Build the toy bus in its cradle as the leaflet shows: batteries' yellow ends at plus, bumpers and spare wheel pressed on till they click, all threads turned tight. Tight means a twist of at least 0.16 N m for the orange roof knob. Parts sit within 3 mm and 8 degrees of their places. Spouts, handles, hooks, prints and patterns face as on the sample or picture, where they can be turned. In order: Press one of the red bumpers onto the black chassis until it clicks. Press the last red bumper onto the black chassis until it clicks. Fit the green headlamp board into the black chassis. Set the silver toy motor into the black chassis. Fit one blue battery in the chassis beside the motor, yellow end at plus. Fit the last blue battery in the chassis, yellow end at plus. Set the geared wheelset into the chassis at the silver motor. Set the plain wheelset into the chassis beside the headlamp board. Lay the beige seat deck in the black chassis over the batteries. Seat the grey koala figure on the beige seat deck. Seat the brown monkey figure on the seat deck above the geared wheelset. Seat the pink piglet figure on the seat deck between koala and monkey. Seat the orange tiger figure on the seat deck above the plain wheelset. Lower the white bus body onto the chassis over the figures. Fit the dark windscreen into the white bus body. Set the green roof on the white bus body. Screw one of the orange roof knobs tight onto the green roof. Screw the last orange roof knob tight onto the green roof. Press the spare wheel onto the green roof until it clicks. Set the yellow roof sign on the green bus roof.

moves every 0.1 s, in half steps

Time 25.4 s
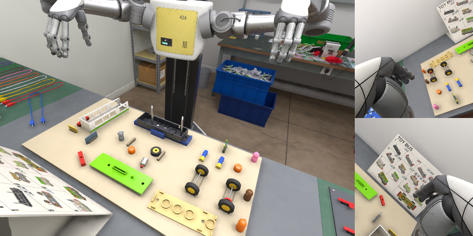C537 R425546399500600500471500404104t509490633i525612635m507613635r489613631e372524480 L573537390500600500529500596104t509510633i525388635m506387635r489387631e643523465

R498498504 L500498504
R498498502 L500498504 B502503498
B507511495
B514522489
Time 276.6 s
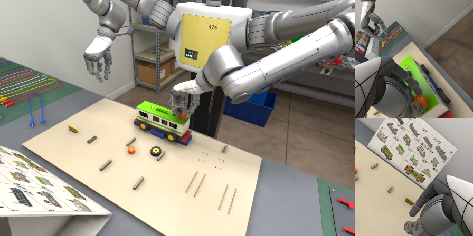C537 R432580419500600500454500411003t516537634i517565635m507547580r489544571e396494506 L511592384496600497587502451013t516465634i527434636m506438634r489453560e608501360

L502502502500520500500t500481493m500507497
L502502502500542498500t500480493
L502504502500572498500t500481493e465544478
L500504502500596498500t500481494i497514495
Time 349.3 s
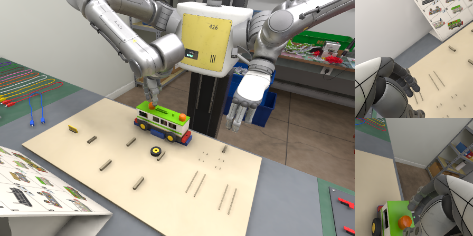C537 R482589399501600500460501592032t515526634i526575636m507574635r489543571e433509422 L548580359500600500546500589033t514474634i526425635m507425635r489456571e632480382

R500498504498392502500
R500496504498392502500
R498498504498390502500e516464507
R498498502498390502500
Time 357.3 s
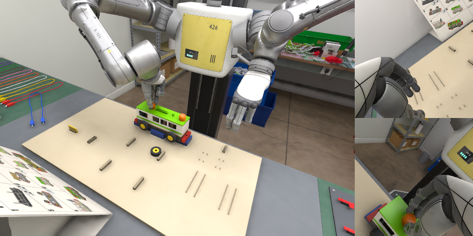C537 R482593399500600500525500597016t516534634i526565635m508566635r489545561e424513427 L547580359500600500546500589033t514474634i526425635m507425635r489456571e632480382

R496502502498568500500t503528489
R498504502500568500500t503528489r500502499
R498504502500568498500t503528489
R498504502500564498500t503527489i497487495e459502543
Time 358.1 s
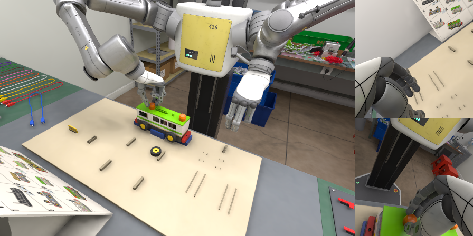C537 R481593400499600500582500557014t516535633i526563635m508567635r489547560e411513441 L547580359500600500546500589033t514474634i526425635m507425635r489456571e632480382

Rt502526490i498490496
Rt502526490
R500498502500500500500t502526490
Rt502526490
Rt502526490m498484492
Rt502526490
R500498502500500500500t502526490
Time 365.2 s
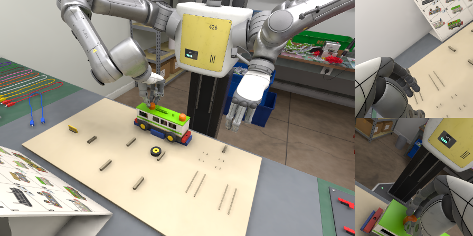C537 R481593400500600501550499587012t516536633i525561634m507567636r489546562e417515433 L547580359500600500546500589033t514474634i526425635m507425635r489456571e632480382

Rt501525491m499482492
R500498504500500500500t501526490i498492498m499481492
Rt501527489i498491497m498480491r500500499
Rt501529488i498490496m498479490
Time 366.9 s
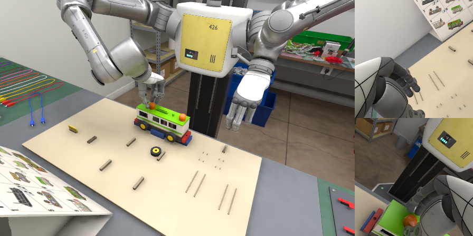C537 R481593400500600501550499586031t515527634i526573635m507576635r489544565e417515433 L547580359500600500546500589033t514474634i526425635m507425635r489456571e632480382

Ri499502501r500499505
Rt500502500i500499500m500499500r500499504
hold
hold
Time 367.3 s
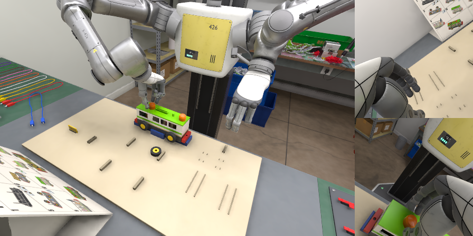C537 R481593400500600501550499587033t515526634i526575635m507575636r489543571e417515433 L547580359500600500546500589033t514474634i526425635m507425635r489456571e632480382

hold
R502490502498502500500i500501500
R506482500
R504474502498502500500
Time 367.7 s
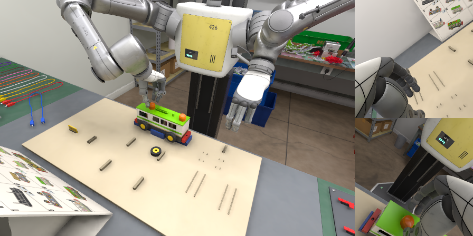C537 R482591399500600500551500586033t515526634i526575635m507575636r489543571e417514433 L547580359500600500546500589033t514474634i526425635m507425635r489456571e632480382

R500474502
R498482502
hold
hold
hold
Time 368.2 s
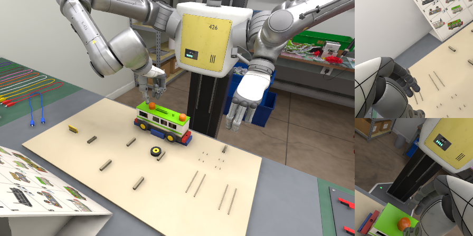C537 R482587399500600500551500586033t515526634i526576635m507575636r489543571e417512434 L547580359500600500546500589033t514474634i526425635m507425635r489456571e632480382

R502478496t500498500i500501500m500502500
R505464484t499495500i500505500m500505500
R511482453t499492500i500507500m500507500
R515512421502500498500m500506500
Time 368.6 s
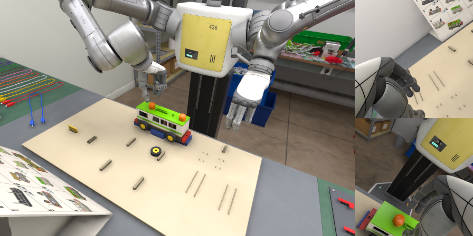C537 R483583394500600500551500586042t514522634i526580635m507580636r489543571e420511431 L547580359500600500546500589033t514474634i526425635m507425635r489456571e632480382

R518532405
R520544401502502498500t500499500
R519560411
R518574427
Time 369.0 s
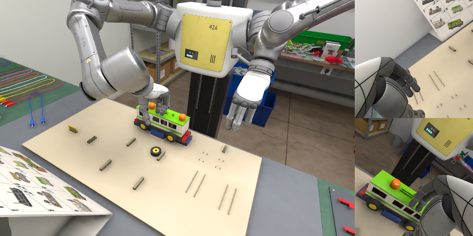C537 R487590375502600503552497585049t513518634i526583635m507583636r489543571e434523418 L547580359500600500546500589033t514474634i526425635m507425635r489456571e632480382

R511584449498500500500
R506584470
R501570488
R500548498
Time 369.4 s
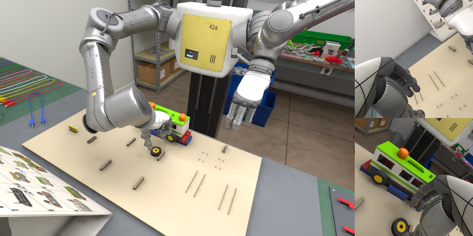C537 R489608365502600503552496585049t513518634i526583635m507583636r489543571e443536412 L547580359500600500546500589033t514474634i526425635m507425635r489456571e632480382

R500524502
hold
hold
hold
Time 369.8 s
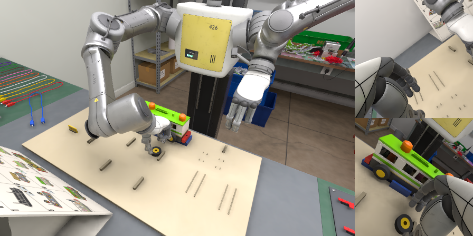C537 R489613364502600502552497585049t513518634i526583635m507583636r489543571e444538412 L547580359500600500546500589033t514474634i526425635m507425635r489456571e632480382

hold
hold
R498498504
R498496504
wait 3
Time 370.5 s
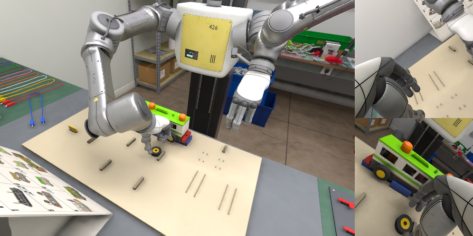C537 R489612365502600502552497585049t513518634i526583635m507583636r489543571e444538412 L547580359500600500546500589033t514474634i526425635m507425635r489456571e632480382

R498512504
R500526504500502500500
R500528502
R500522502
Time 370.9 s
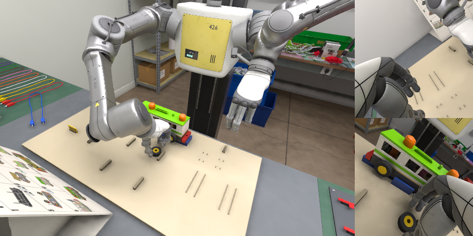C537 R489616365502600502553497585049t513518634i526583635m507583636r489543571e444541412 L547580359500600500546500589033t514474634i526425635m507425635r489456571e632480382

R498512502
hold
R500498504
hold
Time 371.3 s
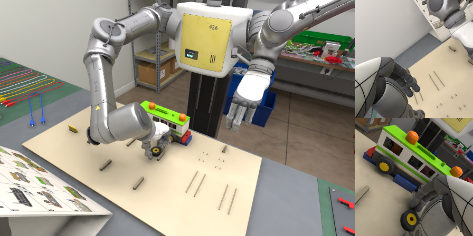C537 R489619365502600502553497585049t513518634i526583635m507583636r489543571e445542412 L547580359500600500546500589033t514474634i526425635m507425635r489456571e632480382

Rt500503500i500498500m500498500
Rt501506500i500495500m500495500
Rm500494500
Rt501505500i500495500m500494500
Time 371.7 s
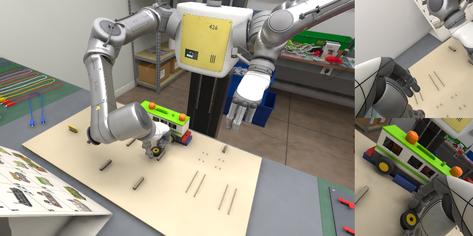C537 R489619365502600502553497585040t514523634i526579635m507579636r489543571e445542412 L547580359500600500546500589033t514474634i526425635m507425635r489456571e632480382

Rt501504500i500495500m500494500
Rt501504500i500495500m500494500
Rt501504500i500495500m500494500
Rt500499500i500495500m500500499
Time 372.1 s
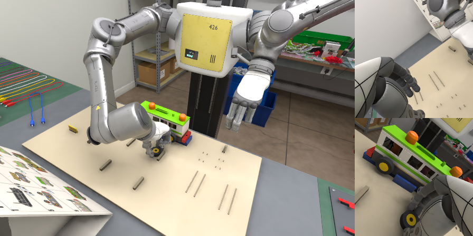C537 R489619365502600502553497585032t514525634i526574635m507574636r489543571e445542412 L547580359500600500546500589033t514474634i526425635m507425635r489456571e632480382

Rt501506499i499498500m500497499
Rt501514497i499496499m500494498r500501497
Rt502520495i499494498m499491497r500500497
Rt501515496i499494498m499493497r500500497
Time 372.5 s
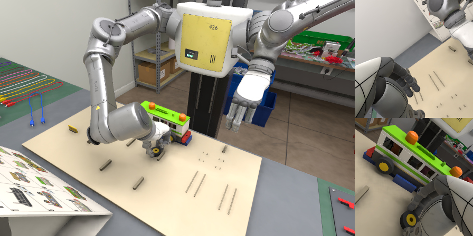C537 R489619365502600502553497585030t515526634i526573636m507573636r489544570e445542412 L547580359500600500546500589033t514474634i526425635m507425635r489456571e632480382

Rt501515496i499493498m500491497r500500497
Rt501515496m500491497r500500497
Rt501516496r500500497
Rt501516496i499493498r500501497
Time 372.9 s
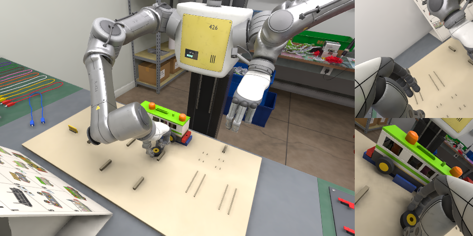C537 R489619365502600502553497585029t515527634i526572635m507573635r489544566e445542412 L547580359500600500546500589033t514474634i526425635m507425635r489456571e632480382

Rt501517496i499492498r500501497
R498494502t501517496m500490497r500501497
R498476502t501518496
R500454504t501518496r500501498e500470496
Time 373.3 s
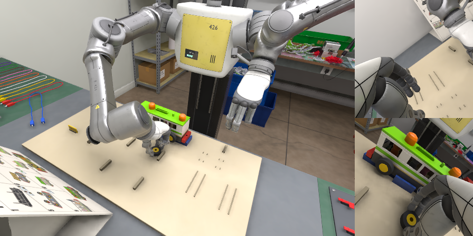C537 R489617364502600502553497585029t515527634i526572635m507573635r489545562e444541412 L547580359500600500546500589033t514474634i526425635m507425635r489456571e632480382

R500430506t501518496
R503412510500502500500t501519495i499492498r500502499
R509404521500510500500t501520495i499491498m499489497
R518408539502520500500t501521494m499489496
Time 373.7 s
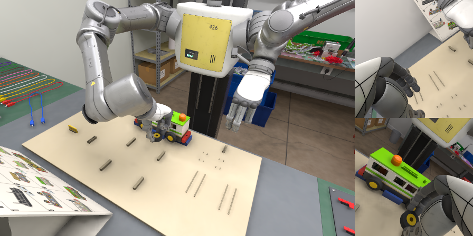C537 R490599366502600502556498583029t515527634i526572635m507573636r489547560e440528414 L548580359500600500546500589033t514474634i526425635m507425635r489456571e632480382

R532426560502534500500t501521494
R541448580502542500500t501521494
R543468583502544498500t501521494
R541482576502542498500t501521494e452472541
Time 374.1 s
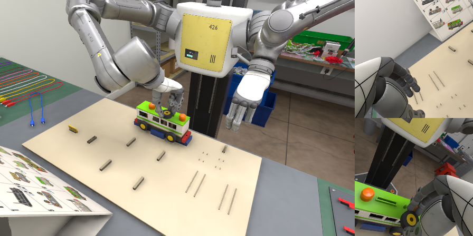C537 R498587381501600501576498564029t515527634i526572635m507573636r489547560e427517424 L547580359500600500546500589033t514474634i526425635m507425635r489456571e632480382

R527504552502530498500t501521494
R514518529502516498500t501521494
R505518512t501521494
Rt501521494i498491497
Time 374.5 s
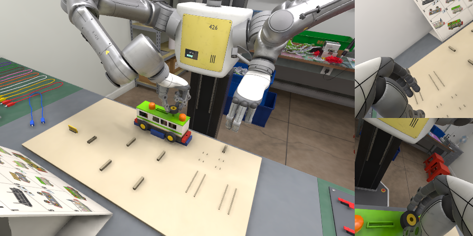C537 R502589388502600502585497552029t515527634i526572635m507573636r489547560e423516427 L548580359500600500546500589033t514474634i526425635m507425635r489456571e632481382

R500500504t501521494
R500498504500500498500t501521494
Rt501521494m500489496
R498504504t501521494i499491498
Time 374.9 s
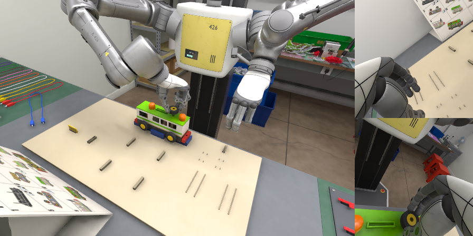C537 R502589388503600502585496552029t515527634i526572635m506573636r489547560e423516427 L547580359500600500546500589033t514474634i526425635m507425635r489456571e632480383

R498506504t501521494
R500508504t501521494
R500508502t500521494
R498508502t500521494
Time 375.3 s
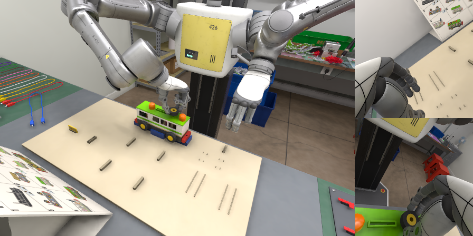C537 R502591388503600502585496552029t515527634i526572635m507573636r489547560e423518427 L547580359500600500546500589033t514474634i526425635m507425635r489456571e632480382

R498508502t500521494
R500510504t500521494
R500510504t500521494
Rt500521494
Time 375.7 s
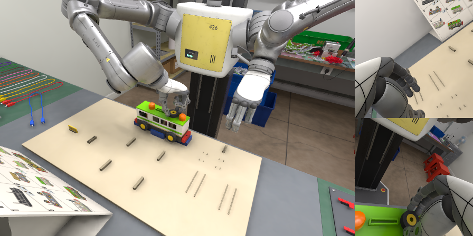C537 R502594388503600502585496552029t515527634i526572635m507573636r489547560e423519427 L547580359500600500546500589033t514474634i526425635m507425635r489456571e632480383

Rt500521494
Rt500521494
Rt500521494
Rt500516496i499493498m500492497
Rt500505499i500498499m500497499
Rt500499500i500501500m500501500
hold
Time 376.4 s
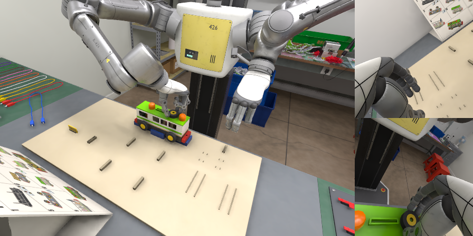C537 R502594388503600502585496552030t515526634i526572635m507573636r489547560e423519427 L547580359500600500546500589033t514474634i526425635m507425635r489456571e632480382

Ri500501500m500501500
R498500502t500499500i500501500m500501500
Rt500498500i500503500m500503500
Rt499494499i500506500m500507499r500498503
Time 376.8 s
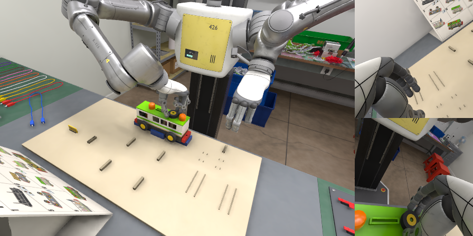C537 R502594388503600502585496552034t514524634i526575635m507576636r489547560e423519427 L547580359500600500546500589033t514474634i526425635m507425635r489456571e632480382

Rt499495500i500506500r500497507
Rt500497500m500504500r500497507
Ri499502500r500499506
Rr500500504
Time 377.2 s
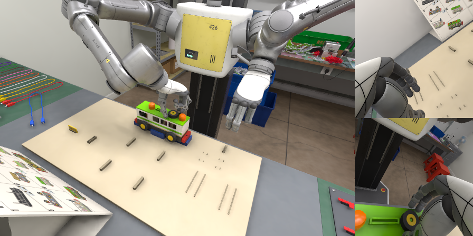C537 R502594388503600502585496552045t514520634i526580635m507582635r489544567e423519427 L547580359500600500546500589033t514474634i526425635m507425635r489456571e632480383

Rr500500503
hold
R500496504
R500486504
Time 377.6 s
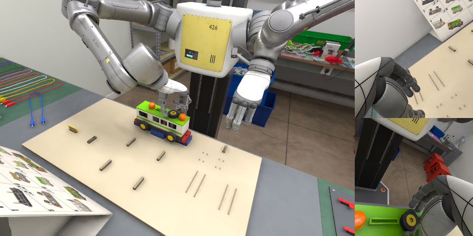C537 R502594388503600502585496552045t514520634i525581635m507582636r489544571e423519427 L547580359500600500546500589033t514474634i526425635m507425635r489456571e632480383

R500476502
R498474502
R498476504
R498484504
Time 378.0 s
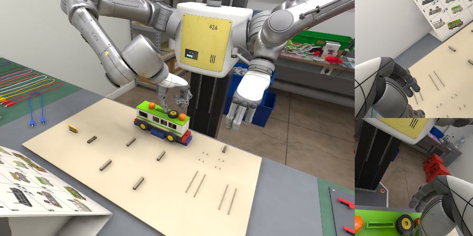C537 R502588389503600502585496552045t514520634i525581635m507582636r489544571e423516427 L547580359500600500546500589033t514474634i526425635m507425635r489456571e632480383

R498492502
hold
hold
R500500502498500500500t500502500i500499500m500498500
R500500502498500502500t501505500i500495500m500494500
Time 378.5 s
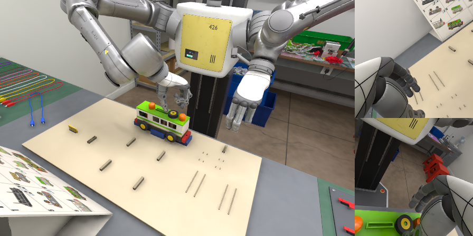C537 R502588388503600502585496552045t514520634i525581635m507582636r489544571e423516428 L547580359500600500546500589033t514474634i526425635m507425635r489456571e632480382

R500500502498500502500
R500500500t501504500i500495500m500494500
Rt501504500i500495500m500494500
R500500502498500502500i500495500m500494500
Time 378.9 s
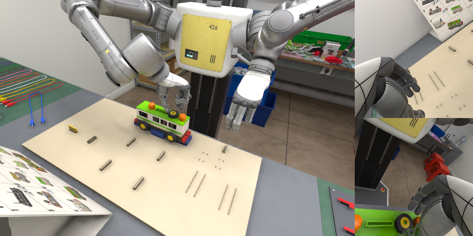C537 R502588388502600501585498552032t514526634i525574635m507574636r489544571e423515427 L547580359500600500546500589033t514474634i526425635m507425635r489456571e632480382

R500500502t501504500i500495500m500494500
R500500502t501504500i500495500m500494500
R500500500498500502500t501504500i500495500m500494500
R500500500t501504500i500495500m500494500
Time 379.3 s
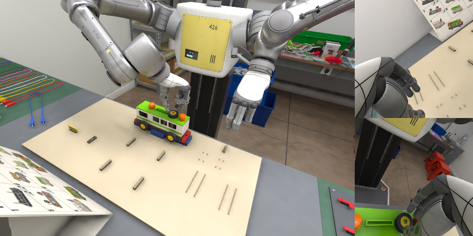C537 R502589387500600500585500552020t515530634i525568635m507566636r489544571e424515427 L547580359500600500546500589033t514474634i526425635m507425635r489456571e632480382

R500504502t501504500i500495500m500494499
R500510504t501504500i500495500m500494499
R500512504t501504500i500495500m500495500
R500512502t501504500i500495500m500495500
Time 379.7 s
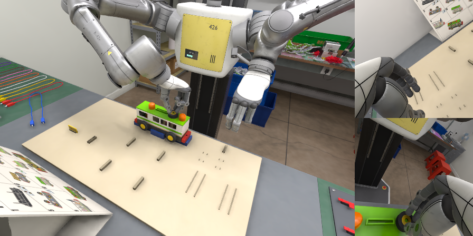C537 R503591387500600500585500552010t516534634i525562636m507559635r489544571e424516427 L547580359500600500546500589033t514474634i526425635m507425635r489456571e632480382

R500512502t501504500i500495500m500496500
R498512502t501504500i500494500
R498518502t501505500
R496524502t501507500
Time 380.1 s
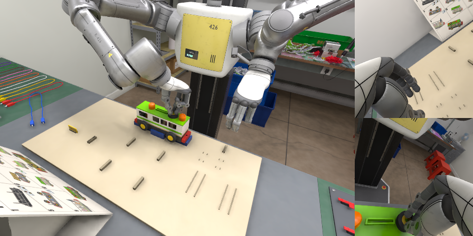C537 R503592387500600500585500552003t516537635i526557636m507555635r489544571e424517426 L548580359499600500546500589033t514474634i526425635m507425635r489456571e632480382

R496528502t501507500i500498499
R496534502t501508499
Rt501507498i499496499m500498500
R498532504t501513496i499495498m499496498r500500498
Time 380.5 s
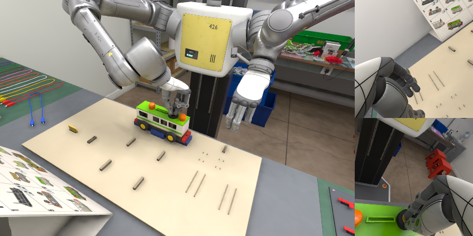C537 R503592387499600499585502552000t517541635i526555636m507554635r489544571e425516426 L547580359500600500546500589033t514474634i526425635m507425635r489456571e631480382

R498522506t502518494i498492497m499493497r500500497
R498508506t502520493m499494496r500500497
R500492508t502518493r500500497
R502476508t502517493i498494497r500500497
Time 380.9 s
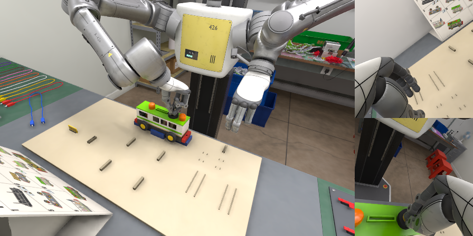C537 R502592387499600500585501553000t518545634i526553635m506551633r489544567e424516426 L547580359500600500546500589033t514474634i526425635m507425635r489456571e632481382

R500464506t501515494m500496498r500500497
R500466504t501514494r500501497
R498480502t501514494r500501497
Rt501514494r500501497
